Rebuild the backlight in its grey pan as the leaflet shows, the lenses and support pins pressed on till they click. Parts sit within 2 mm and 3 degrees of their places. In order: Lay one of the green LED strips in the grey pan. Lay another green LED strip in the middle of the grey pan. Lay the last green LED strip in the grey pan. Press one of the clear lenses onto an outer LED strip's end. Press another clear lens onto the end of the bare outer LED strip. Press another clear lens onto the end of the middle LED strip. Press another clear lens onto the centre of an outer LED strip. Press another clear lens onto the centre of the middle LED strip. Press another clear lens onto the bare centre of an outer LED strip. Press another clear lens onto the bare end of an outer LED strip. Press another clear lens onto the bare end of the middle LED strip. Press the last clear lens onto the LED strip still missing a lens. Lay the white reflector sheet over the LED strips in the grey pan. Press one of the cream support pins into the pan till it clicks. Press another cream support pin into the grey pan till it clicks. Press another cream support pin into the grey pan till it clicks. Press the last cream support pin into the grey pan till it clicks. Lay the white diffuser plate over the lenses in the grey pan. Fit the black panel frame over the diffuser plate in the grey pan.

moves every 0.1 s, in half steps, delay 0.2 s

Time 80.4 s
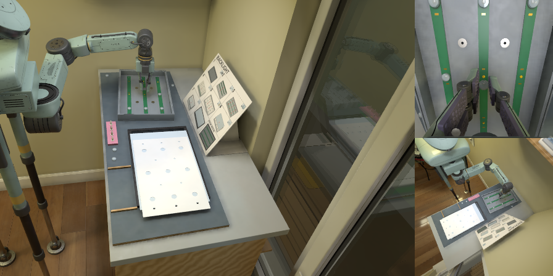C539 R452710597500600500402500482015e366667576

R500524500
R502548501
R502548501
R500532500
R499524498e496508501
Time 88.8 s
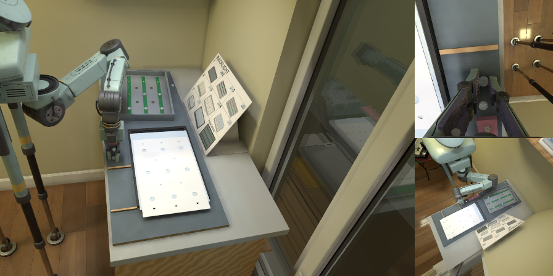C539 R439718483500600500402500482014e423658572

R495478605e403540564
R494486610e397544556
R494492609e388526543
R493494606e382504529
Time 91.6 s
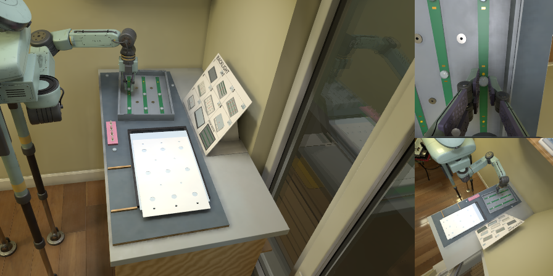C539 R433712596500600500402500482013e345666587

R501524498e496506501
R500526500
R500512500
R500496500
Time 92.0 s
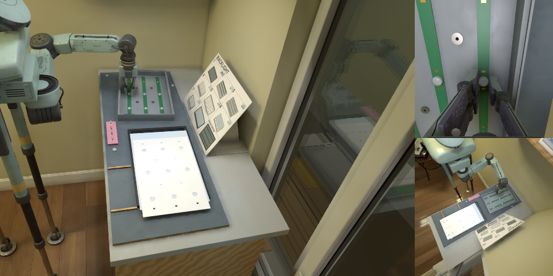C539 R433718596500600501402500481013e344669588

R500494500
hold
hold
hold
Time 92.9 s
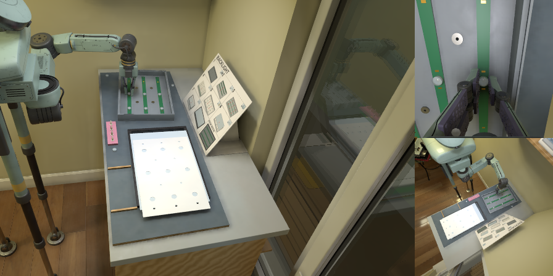C539 R433718596500600500402500482014e344669588

R501496496500500500504
R501470475
R502446449e502468492
R503452424e503464490
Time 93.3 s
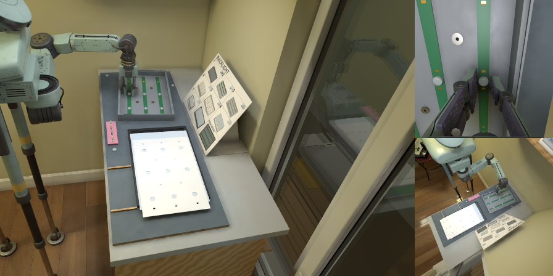C539 R433717595500600500402500482023e344668588

R504474405e504470493
R506492398e509478496
R505498395e515480498
R503500395e521480500
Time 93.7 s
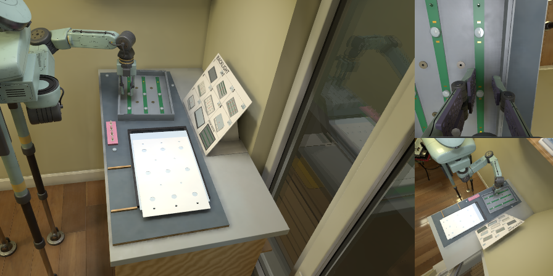C539 R434708580500600501402500482026e345662586

R505500395e527476499
R505502395e535474500
R505502395e550492508
R505500393e564504516
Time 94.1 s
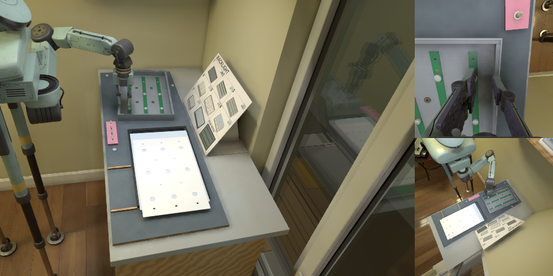C539 R434708558500600501402500482026e349656585

R506500391e571496512
R505500395e585500509
R505500395e595498504
R505502393e608502499
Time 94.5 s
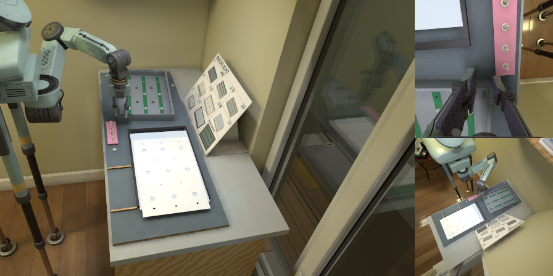C539 R436708535500600501402500482026e362654587

R505504393e621508493
R505506393e628510482
R504512399e629516472
R501526421e599514472
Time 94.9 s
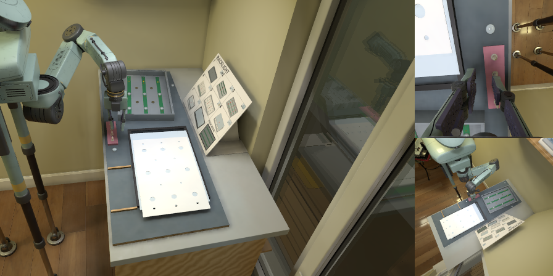C539 R436708513500600501402500482026e386654586

R502534449
R502522478
R500508492
hold
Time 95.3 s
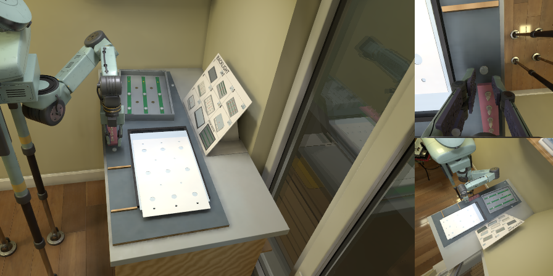C539 R437713496499600501402500481026e407655580

hold
R500522500
R500542500498500499481
R500534500
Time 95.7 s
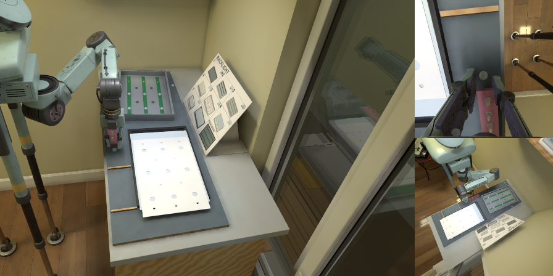C539 R437714495500600500402500482026e408655580

hold
hold
hold
hold
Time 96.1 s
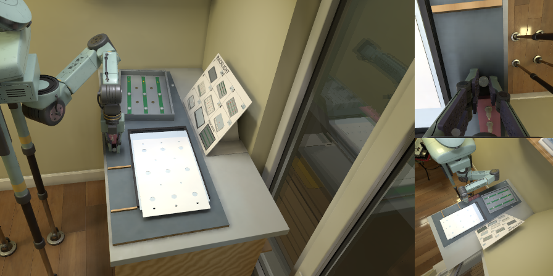C539 R437720495500600500402500482015e408658581

hold
hold
R499496502
R500472506
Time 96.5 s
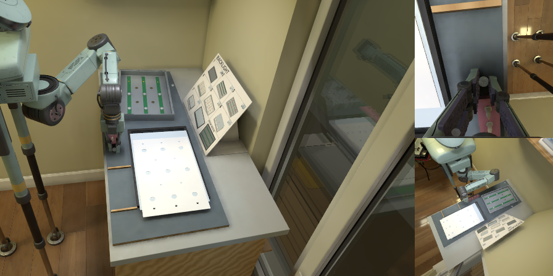C539 R437720495500600500402500482014e408658581

R499450518e473488507
R495448553e441504525
R494458586e412526540
R492474608e398548544
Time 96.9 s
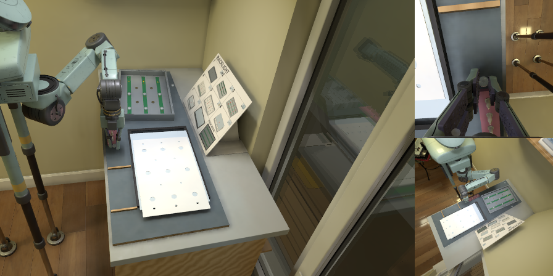C539 R437714497500600499402500482013e405657582

R491488614e394548537
R491496614e382522521
R491500614e376496504
R491500614e383490494
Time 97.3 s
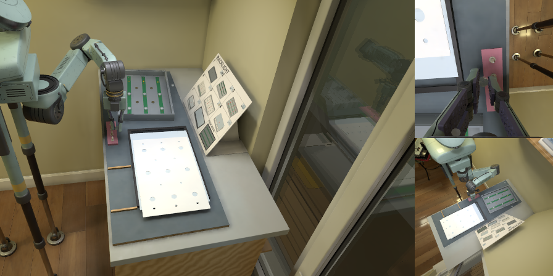C539 R435708517500600498402500482013e384666591

R492500616e392484486
R492500616e410498487
R491500614e428496484
R492502616e436492482
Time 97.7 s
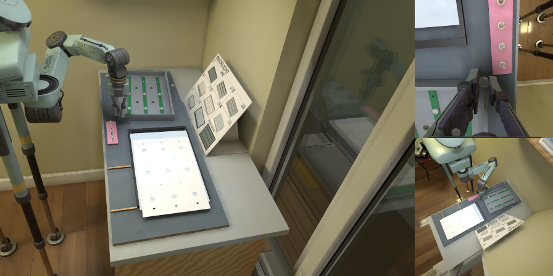C539 R433708542500600499402500482013e359665590

R493500614e454500487
R493500614e465510492
R493502614e471486486
R490502616e479484488
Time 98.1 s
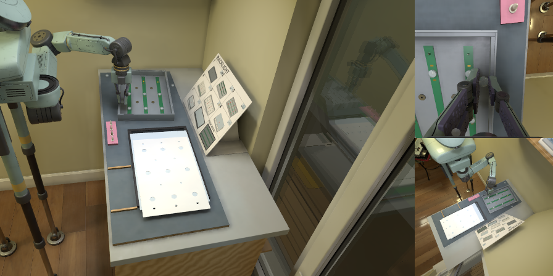C539 R432708566500600499402500482013e346665587

R491498614e491496495
R493500612e501512504
R495502615e509512507
R493502614e514510508
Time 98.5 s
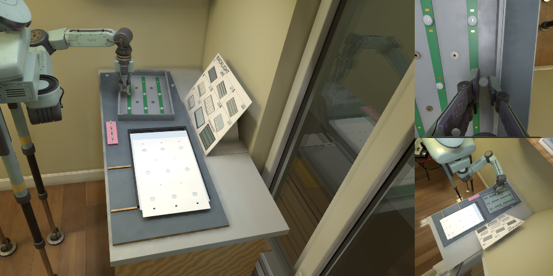C539 R430708590500600499402500482013e341664585

R491504612e519506507
R494510602
R496514582
R498510549
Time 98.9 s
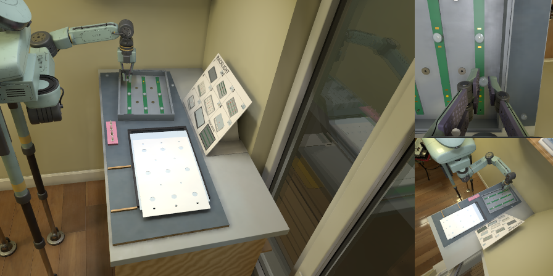C539 R428708615500600498402500482013e344667587

R499504516
hold
hold
hold
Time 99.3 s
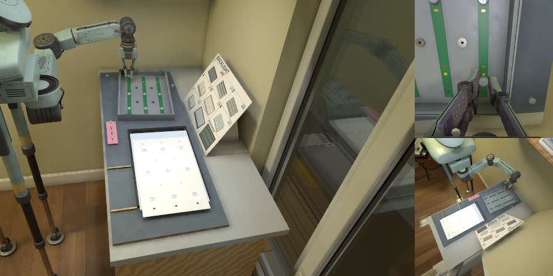C539 R427710626500600499402500482013e348669589

hold
R502500499
hold
hold
hold
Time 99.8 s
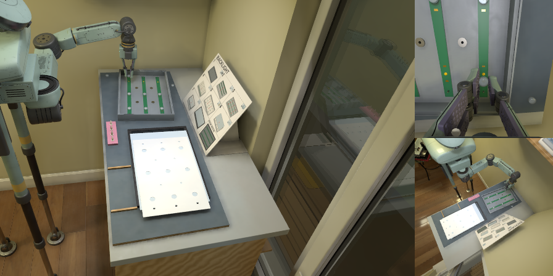C539 R427710626500600500402500482013e348669589

R500526500
R501548502e493520502
R501548502e493520502
R500534500e494512500
R500524500502500499500e494510500
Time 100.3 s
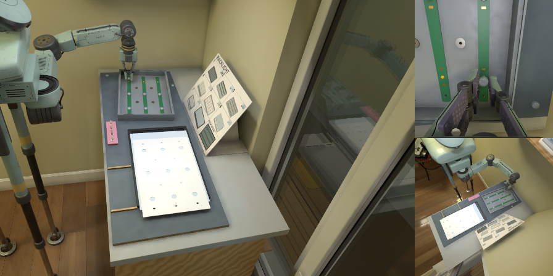C539 R427715626500600499402500481013e347671589

R500528500
R502514501
R502498501
R502494501
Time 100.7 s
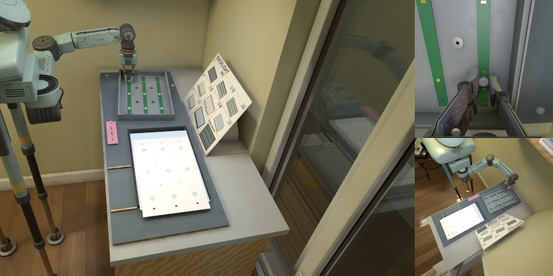C539 R427718626501600501402501481013e346672589

hold
hold
hold
R502502501
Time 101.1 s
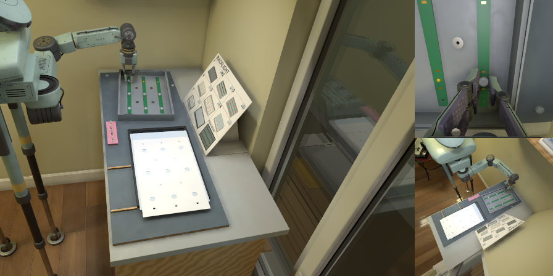C539 R427717626500600500402500481013e347672589

R502504501500500500510
R502504501500500500508
hold
hold
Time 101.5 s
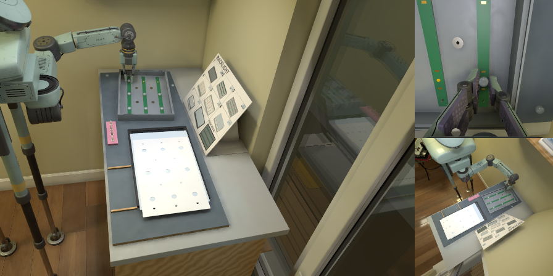C539 R427718626499600500402500481015e347672589

R500496500500498500504
R498472501500484500500
R491446502500468500500e502470494
R475442507500462500500e489464488
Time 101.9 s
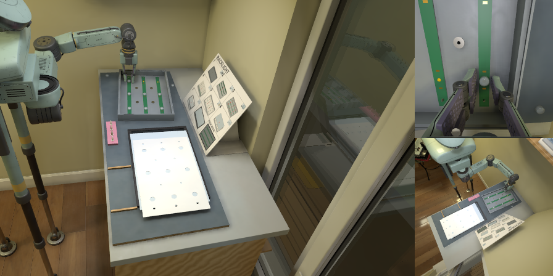C539 R427717626500600500402500480025e347672589

R458456515500462500500e477472485
R444478522500460500500e465486484
R437498524500460500500e459496484
R435510523500462500500e457502484
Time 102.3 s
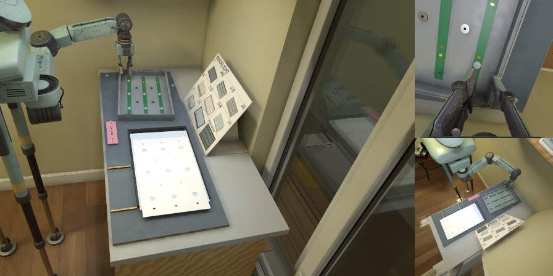C539 R421706629500600500412500453026e345666587

R437512524500462500500e461504485
R435514525500460500500e461504483
R440512522500462500500e467502484
R446510520500462500500e471502486
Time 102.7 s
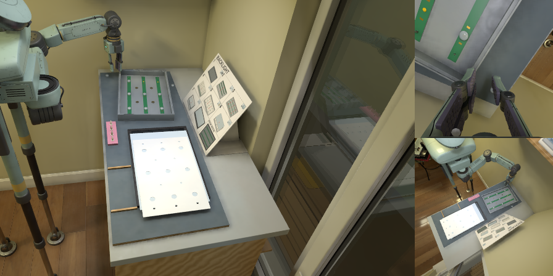C539 R407708634500600500429500430026e336666583

R458508515500464500500
R477504508499478502500
hold
R500500500500500500500
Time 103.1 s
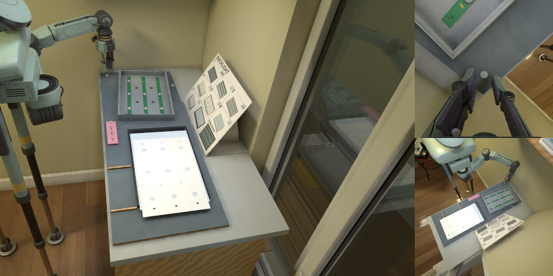C539 R397710638500600500450500413026e329666580

hold
R500504500
R500528500
R500552500
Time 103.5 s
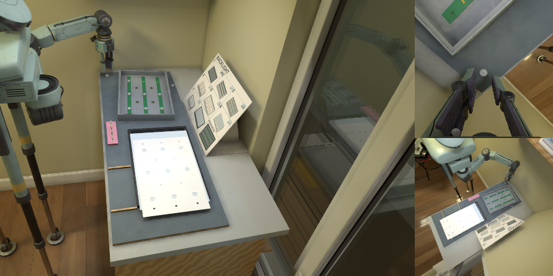C539 R396710638500600500451500413026e329667580

R500550500e495520503
R500532500
R501516498
hold
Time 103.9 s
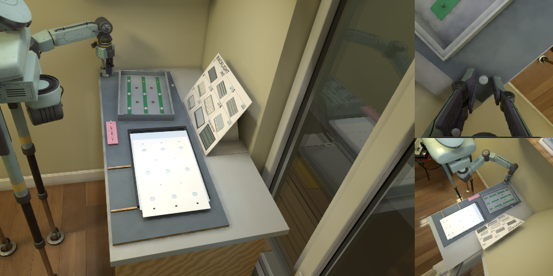C539 R396719638500600500451500413026e328671581

hold
R500500500500500500490
R500500500500500500490
R500500500500500500482
hold
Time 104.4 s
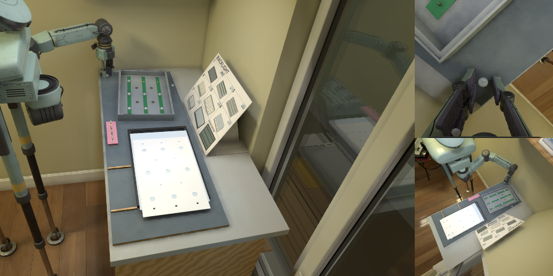C539 R396720638500600500451500413023e327671581

hold
hold
hold
hold
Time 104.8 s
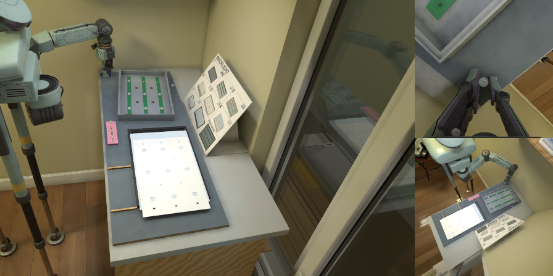C539 R396720637500600500451500413014e327671581

R500496500
R502478501500504500500
R506458500500512500500
R526450495500522500500
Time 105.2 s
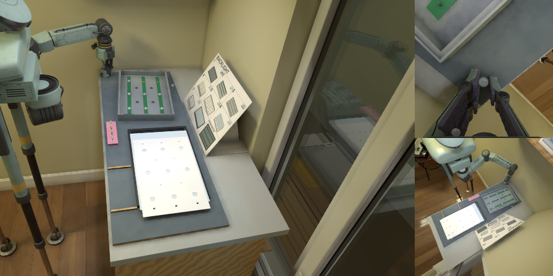C539 R396719637500600500451500413014e327671581

R550450491500532500500e540472513
R572466489500536500500e549478518
R580484487500538500500e557492525
R585496487500538500500e559500525
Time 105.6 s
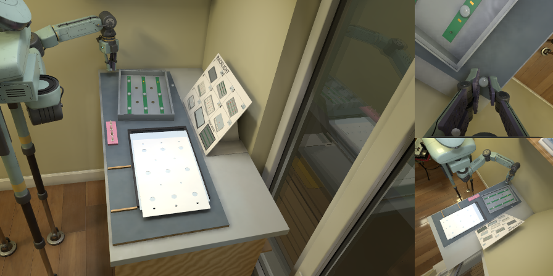C539 R404709636500600500436500423014e332667582

R585500485500538500500e562504524
R583502484500536500500e561502519
R585502487501536498500e562502517
R583500486501536498500e564502516
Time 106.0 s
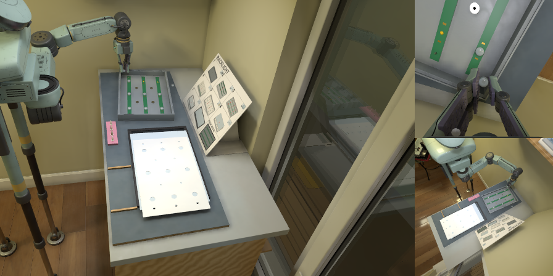C539 R422708633500600499417499444014e345666587

R581502486502536501500e565502512
R572508487502536501500e559506511
R558512492501534498500e544506506
R535510495501522498500e524504503
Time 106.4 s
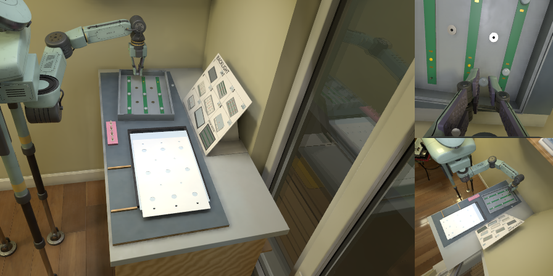C539 R440709630499600500405499469014e359666591

R511504499e508506502
Re501506502
hold
R500504500
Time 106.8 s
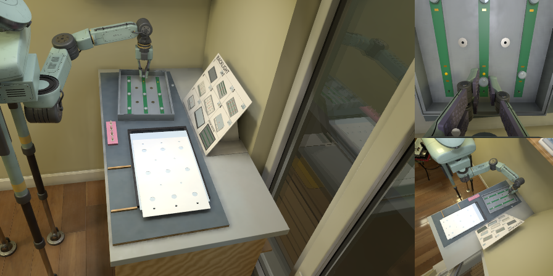C539 R446710629500600500402500481014e366668592

R500524500
R500544500e495520505
R500546500e495520505
R498534499500502500500e493514502
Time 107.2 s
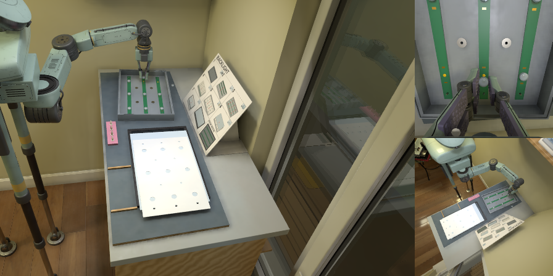C539 R446714629500600500402500481014e366669592

R500524500e496510501
R500524500
R500510500498500501500
R500496500
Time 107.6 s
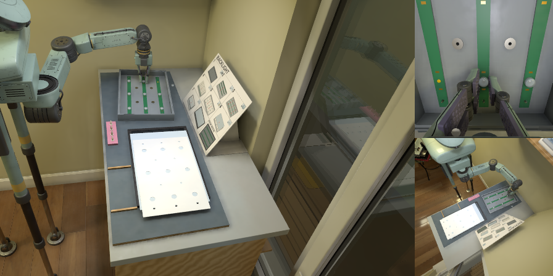C539 R446718629501600501402501482014e364672592

R500492500
hold
hold
hold
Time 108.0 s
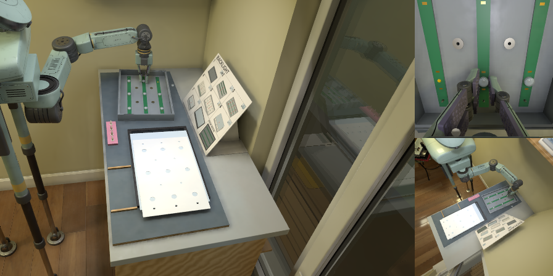C539 R446717629500600500402500482014e365671592

R500502500
R500504500500500500510
R500504500500500500508
hold
hold
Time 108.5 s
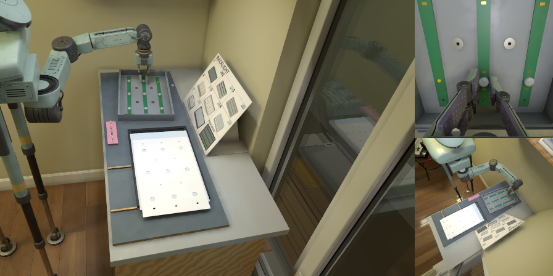C539 R446717629500600500402500482017e365672592

R500496500500498500504
R506478500500486500500
R515460500500472500500
R529460500500466500500e531470494
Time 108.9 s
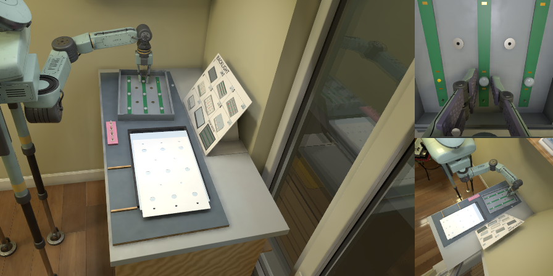C539 R446717629500600500402500480025e365672592

R539472501500464500500
R549482503500464500500
R551488504500464500500
R553494503500466500500
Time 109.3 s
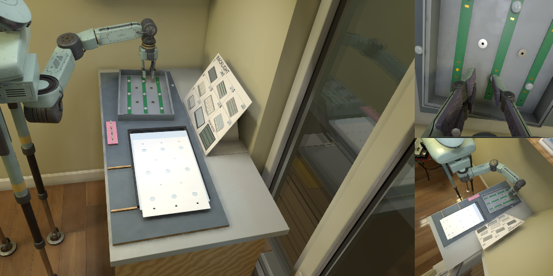C539 R453709630500600500410500456026e371667592

R553498503500466500500
R553500503500466500500
R553500503502466501500e558494487
R553500503502466501500e558496485
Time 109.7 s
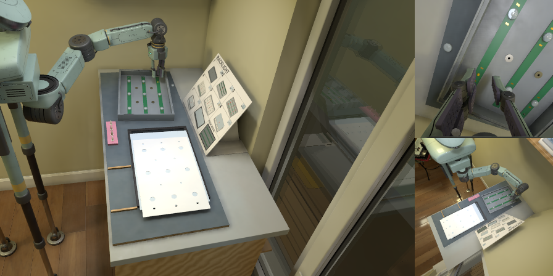C539 R464708630500600499425499434026e384666591

R553500503502466499500e560500486
R553504503501466498500e561502482
R553506503501466498500e564502479
R543508502502466501500
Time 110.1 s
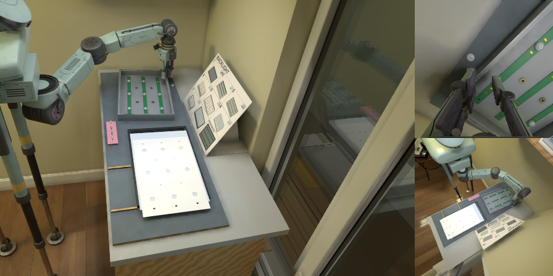C539 R476708631500600500444500417026e398666588

R530510502502468501500
R516508502501480498500
R506502502501492498500
hold
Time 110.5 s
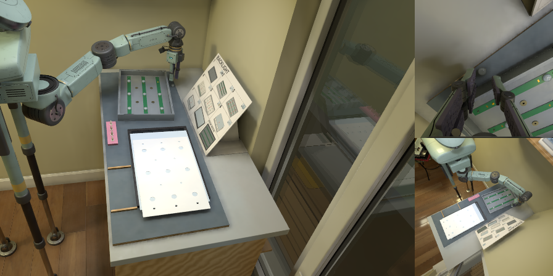C539 R484710631500600500466499406026e410667583

hold
R500504500500490500500
R499512502500482500500
R499532502
